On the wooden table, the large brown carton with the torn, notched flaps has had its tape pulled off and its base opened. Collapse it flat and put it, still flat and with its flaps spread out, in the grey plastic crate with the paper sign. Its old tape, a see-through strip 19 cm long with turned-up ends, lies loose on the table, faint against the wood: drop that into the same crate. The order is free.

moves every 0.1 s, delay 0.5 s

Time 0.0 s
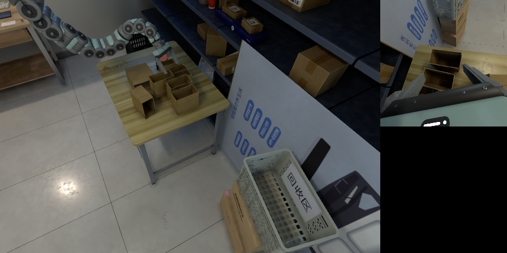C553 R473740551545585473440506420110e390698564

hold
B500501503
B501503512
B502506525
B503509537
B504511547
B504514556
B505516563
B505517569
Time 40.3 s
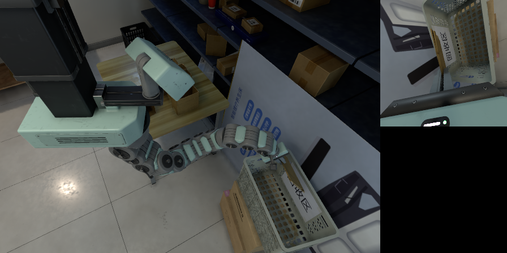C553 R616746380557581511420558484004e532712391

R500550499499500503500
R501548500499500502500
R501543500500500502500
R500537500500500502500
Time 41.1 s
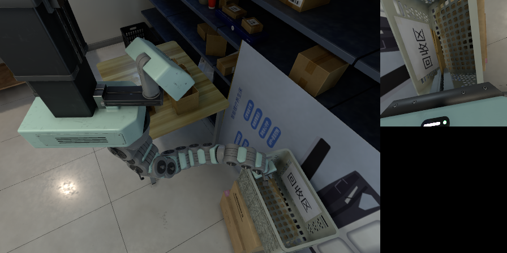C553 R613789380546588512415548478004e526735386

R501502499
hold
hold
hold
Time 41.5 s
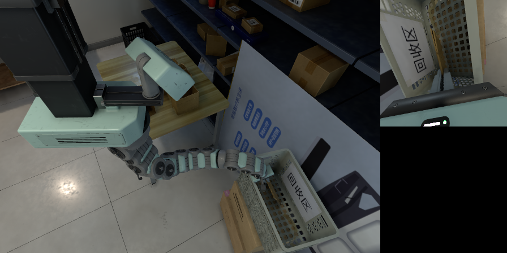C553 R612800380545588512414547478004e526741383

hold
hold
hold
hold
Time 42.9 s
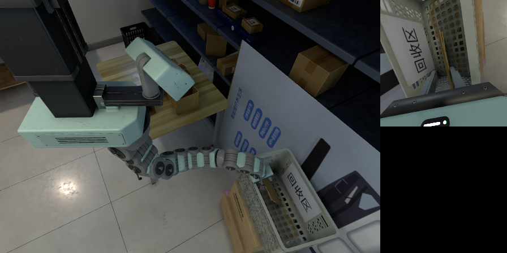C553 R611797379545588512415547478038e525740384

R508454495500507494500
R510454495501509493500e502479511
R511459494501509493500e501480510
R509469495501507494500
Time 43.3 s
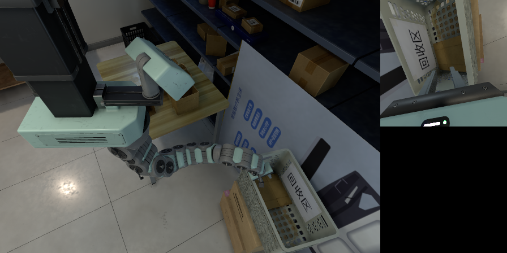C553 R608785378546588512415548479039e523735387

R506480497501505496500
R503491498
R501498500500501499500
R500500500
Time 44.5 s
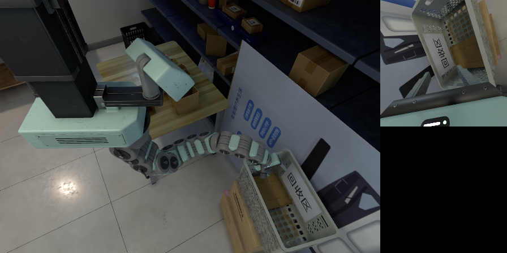C553 R613759374560580505420560494077e524723394

hold
hold
hold
hold
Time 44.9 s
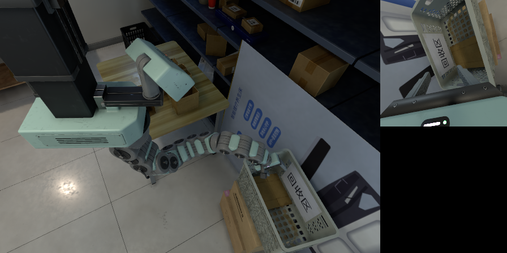C553 R613759374560580505420560494077e524723394

done
